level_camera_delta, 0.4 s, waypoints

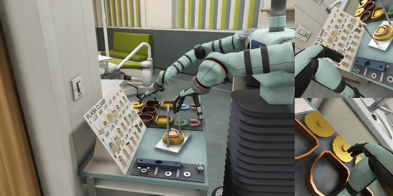R -8 561 1384, 0 100 0, -98 0 21, 81, tips 13 -22 97, 18 100 97, 3 101 98. L 127 337 730, 0 100 0, 71 0 -71, 81, tips 13 10 103, 18 -89 104, 3 -90 105. Base. Camera 1396, -1 35 94, 100 4 0

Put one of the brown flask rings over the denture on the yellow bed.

R500545502500499500500t500499499i500500500m500500500 L500500500 B500500500
